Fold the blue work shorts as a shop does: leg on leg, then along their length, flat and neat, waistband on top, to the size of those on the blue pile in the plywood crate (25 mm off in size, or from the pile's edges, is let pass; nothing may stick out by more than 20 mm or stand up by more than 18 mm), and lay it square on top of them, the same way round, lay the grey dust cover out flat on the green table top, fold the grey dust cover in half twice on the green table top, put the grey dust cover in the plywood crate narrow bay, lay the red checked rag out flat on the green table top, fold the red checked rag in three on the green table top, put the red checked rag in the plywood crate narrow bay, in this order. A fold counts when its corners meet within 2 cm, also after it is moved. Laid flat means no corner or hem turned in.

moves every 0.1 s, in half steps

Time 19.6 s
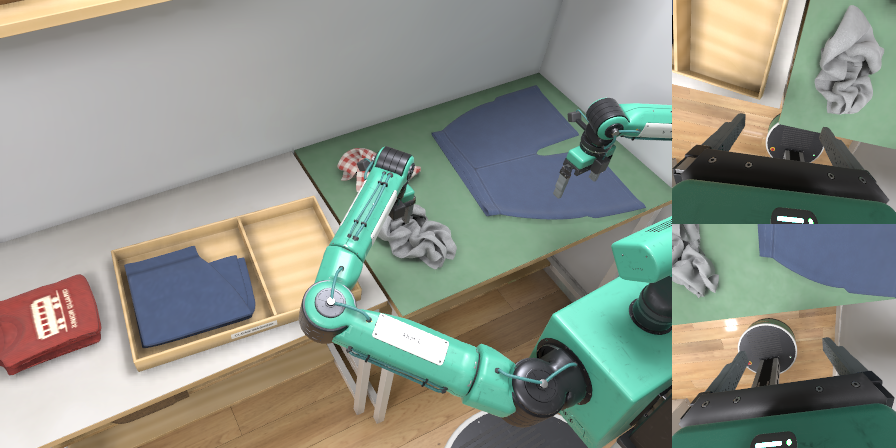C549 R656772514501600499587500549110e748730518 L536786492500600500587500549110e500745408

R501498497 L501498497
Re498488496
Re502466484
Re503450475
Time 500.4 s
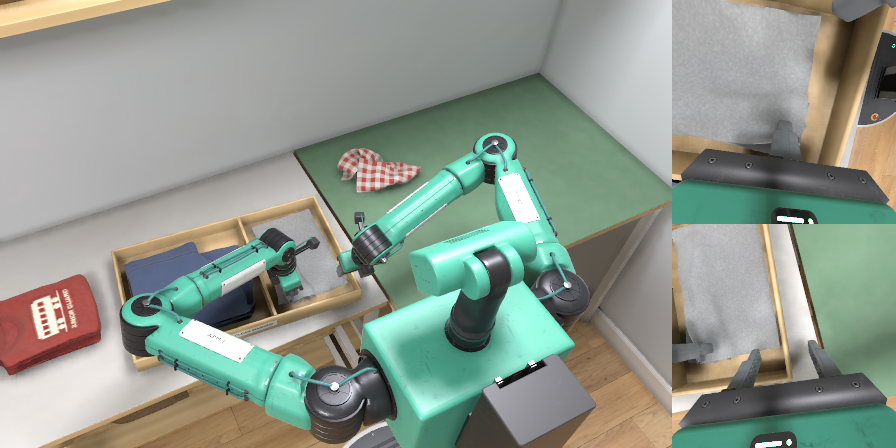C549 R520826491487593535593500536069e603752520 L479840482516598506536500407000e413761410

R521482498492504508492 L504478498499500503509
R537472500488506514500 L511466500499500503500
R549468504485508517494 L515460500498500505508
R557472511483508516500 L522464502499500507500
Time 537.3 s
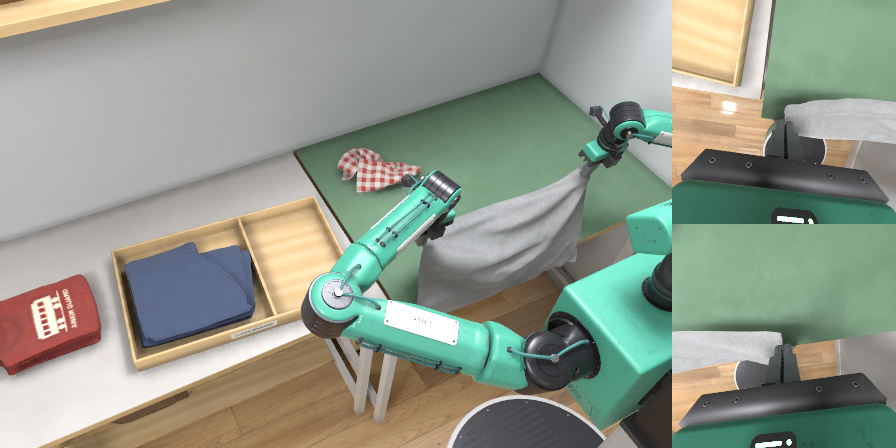C549 R675790544491599514590503544002e771749520 L557790487496599516590497543001e502735405

R477532549500502504500 L476532547503500497500
R479534548500502504500 L476534547502500495500
R479536548498500505500 L479536548504500494500
R478536546496500506500 L479538548504500494500e503516523
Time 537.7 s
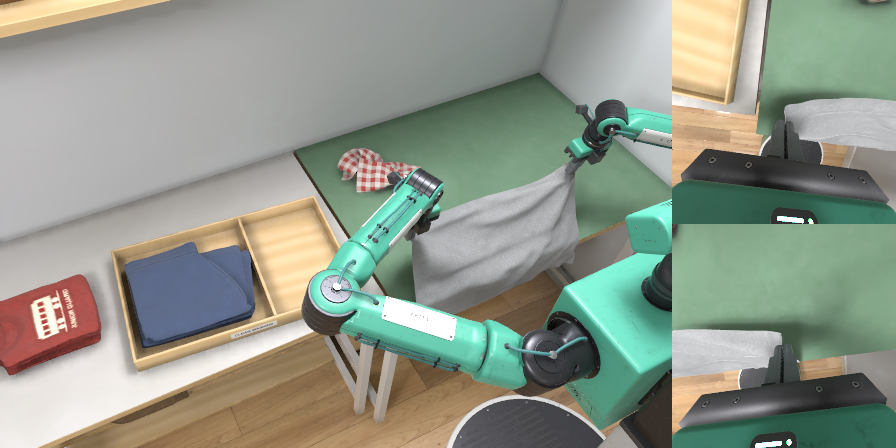C549 R671798555487599512590507543002e767752523 L552798497499598518590493543001e502739409

R478536546497502508500 L478538546504500494500
R478538546499502507500 L480538545504500494500
R478538546499502507500 L480538545504500494500
R477540544498502505500 L478540546504500494500
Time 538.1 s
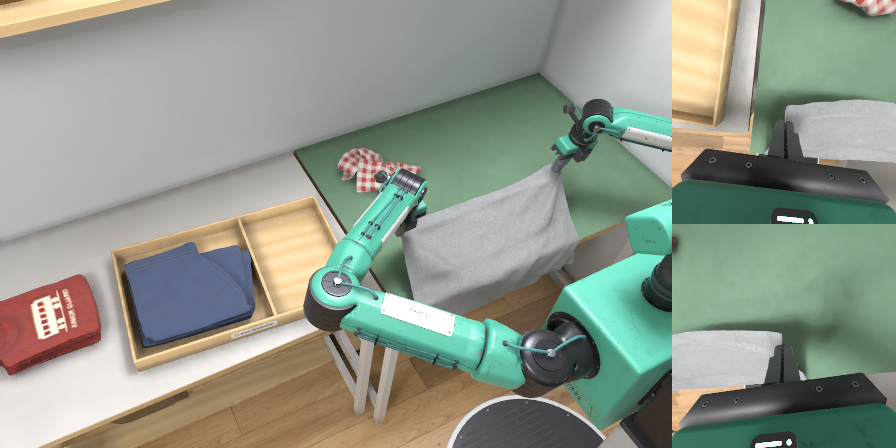C549 R666805563483598510590511542002e763756526 L548806506503598519590489542001e503743414

R479540543496502506500e473508518 L477540544504500494500
R479542543496500506500e470508517 L479542543504500494500
R479540543499500507500 L479542543501500493500e509520531
R478540541499502507500 L479540543501500493500
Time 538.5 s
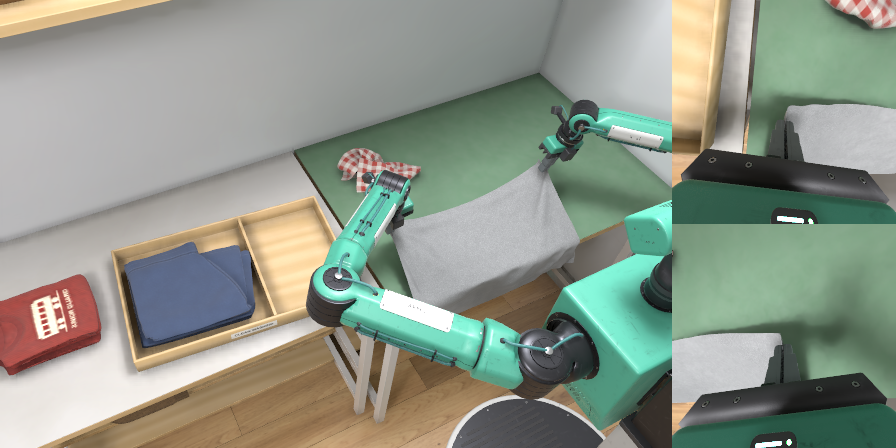C549 R661816574479597507590517540002e757759529 L542816517508598521589484542001e504748419

R479540543496502506500 L479538543504500494500
R479542543493502503500 L480540541502500490500
R478540541492502501500 L480540541500500489500
R480542541492502501500 L480542541497502488500
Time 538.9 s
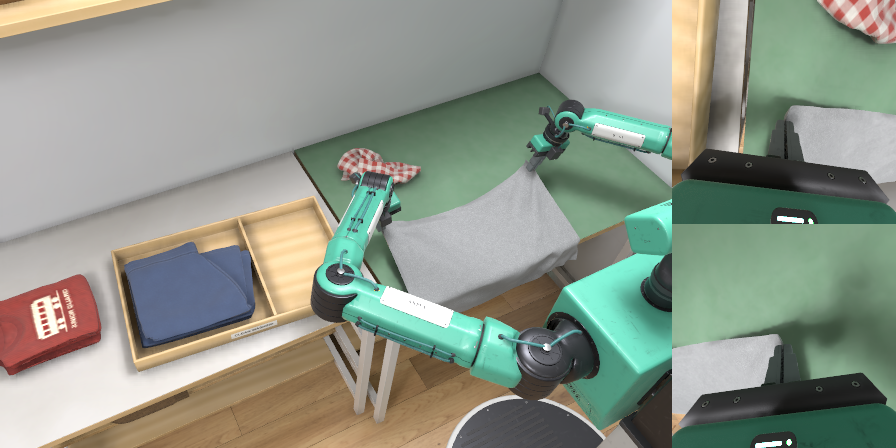C549 R657824582477597503590520538002e749763533 L538823525514597521588478541001e506754425

R482542540490502502500 L481544543497502488500
R482544540489502500500 L481542543498502486500
R479542539491502499500 L482542540499500487500
R481538534492502501500 L483538533500500489500e523530540
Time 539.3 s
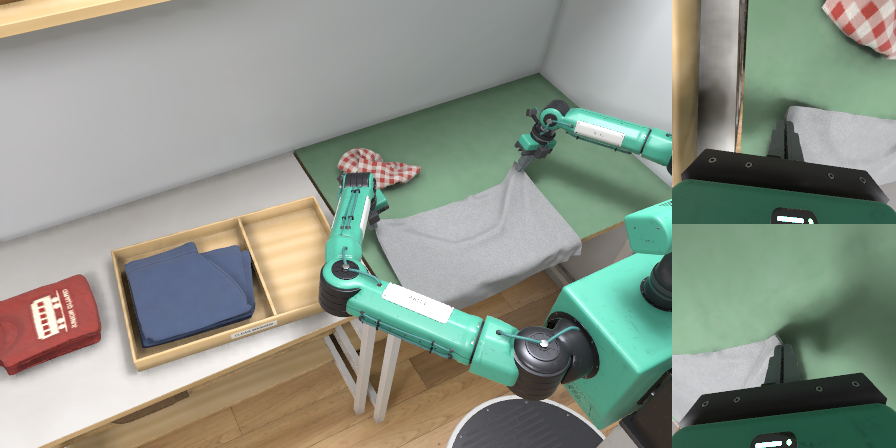C549 R652834592477597494591524535002e738768536 L534834535524595519586470541001e510762433

R484532530492502501500 L486532530498500490500
R489524522 L489524522499500492500
R493520514498502501500 L494520516
L497506508501500497500
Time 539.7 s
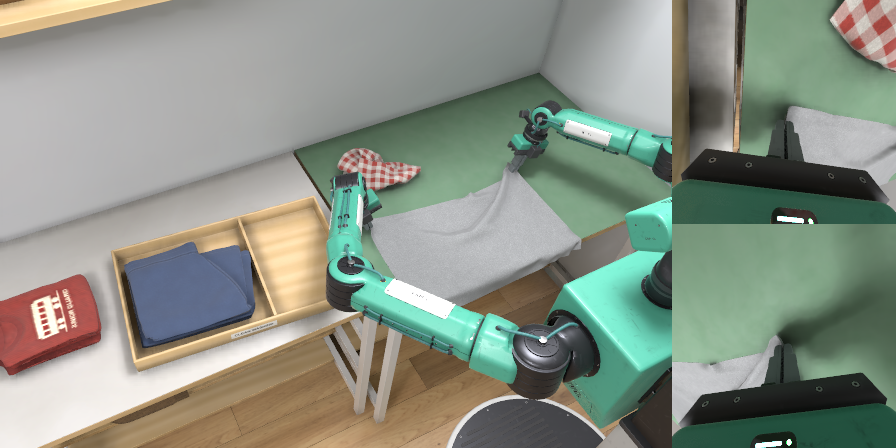C549 R650839596476597491591525533002e730770538 L531839539529594518585466541001e513766439

R500500500
hold
hold
hold
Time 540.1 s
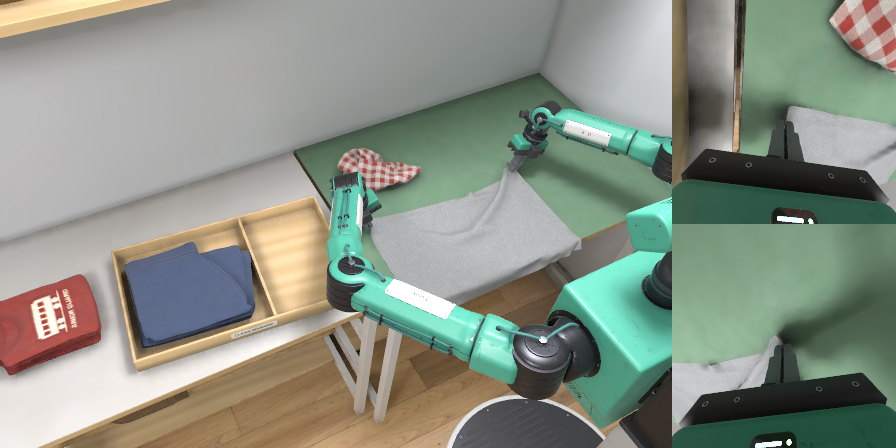C549 R650839597476597492591526532002e730771538 L531839540530594518585466541001e513767439

R501498497498500501500
hold
hold
hold
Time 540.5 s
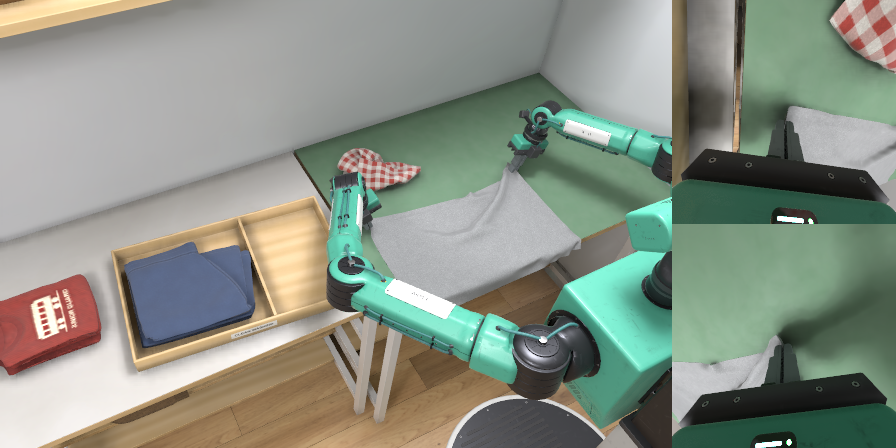C549 R650839597476597491591526532002e730771538 L531839540530594518585466541001e513767439

hold
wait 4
R502494499 L501494497
R504490498500498500500 L500490496
R506482498 L500484494
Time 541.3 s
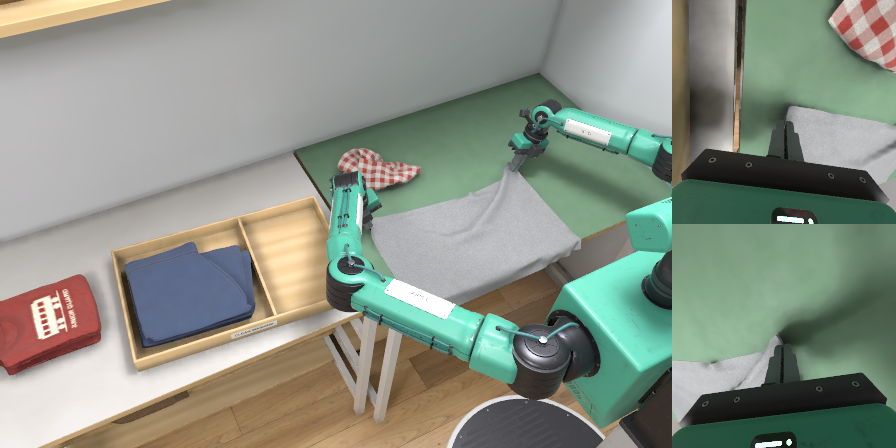C549 R651838597476597490591526533002e730770538 L531838539530594518585466541001e513766438

R507478495503496501500 L500480494
R507476495 L501478493
R507476495500496500500 L501476493
R507476497 L501476493
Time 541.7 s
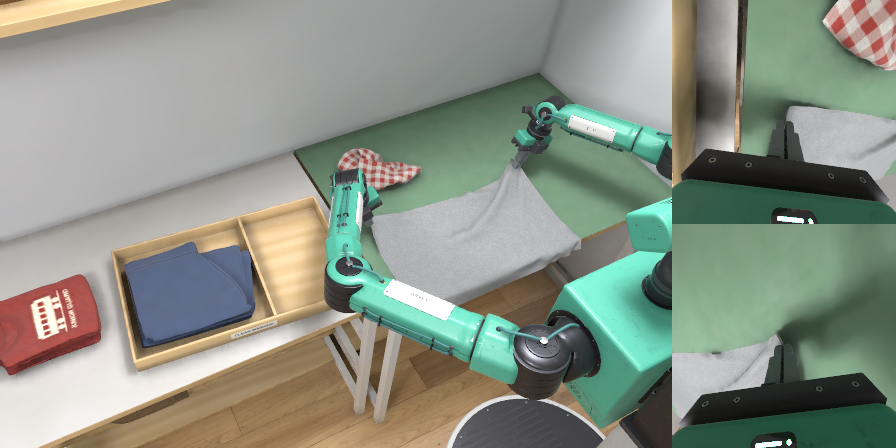C549 R652834596476597491590526535002e732769537 L531834538529594518585466541001e512765437

R507478495500498500500 L501478493
R507478495503498501500 L501480493
R507480495 L501482493
R505486496500498500500 L500486494
